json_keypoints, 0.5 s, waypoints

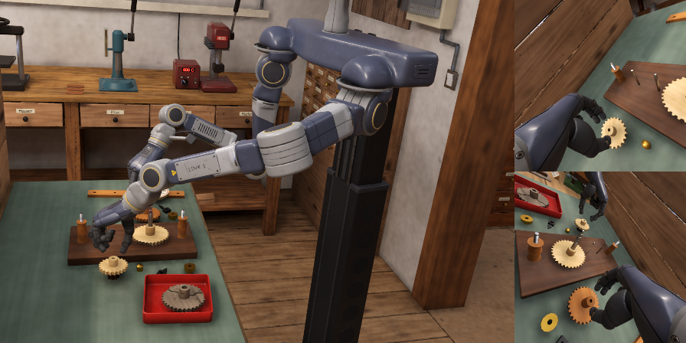R 457 -214 96, 0 0 -100, 88 47 0, 30, tips 15 24 124, 24 69 126, 6 69 125, -10 40 66, -21 39 59. L 612 51 97, 0 0 -100, -80 60 0, 30, tips 15 -24 124, 24 -69 126, 7 -70 126, -10 -40 66, -22 -39 59. Base. Camera 870 1187 777, -44 -81 -38, -89 45 9
{"right": {"points": [457.2, -214.1, 216.4, 434.6, -225.8, 96.5, 478.9, -202.2, 96.4], "thumb": [14.9, 24.1, 124.2], "index": [23.8, 69.4, 125.5], "middle": [6.2, 69.5, 125.2], "ring": [-9.7, 40.2, 65.9], "little": [-21.0, 39.3, 59.4]}, "left": {"points": [611.4, 51.0, 217.0, 591.4, 66.2, 97.0, 631.7, 35.9, 97.0], "thumb": [15.1, -24.2, 124.3], "index": [24.0, -69.4, 125.6], "middle": [6.7, -69.8, 125.8], "ring": [-10.0, -40.1, 65.9], "little": [-21.8, -39.0, 59.3]}, "base": [0.0, 0.0, 0.000]}

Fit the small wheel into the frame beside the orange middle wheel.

{"right": {"points": [456.1, -211.5, 192.4, 437.5, -222.1, 72.4, 474.8, -202.3, 72.3], "thumb": [14.8, 28.6, 124.2], "index": [23.8, 64.4, 125.5], "middle": [6.2, 65.0, 125.2], "ring": [-9.7, 40.3, 65.7], "little": [-21.5, 39.5, 59.1]}, "left": {"points": [611.4, 50.9, 217.1, 591.5, 66.0, 97.1, 631.4, 35.9, 97.1], "thumb": [15.3, -24.2, 124.3], "index": [24.0, -68.8, 125.6], "middle": [6.6, -69.1, 125.8], "ring": [-10.0, -40.2, 65.3], "little": [-21.4, -39.0, 59.0]}, "base": [0.0, 0.1, 0.000]}
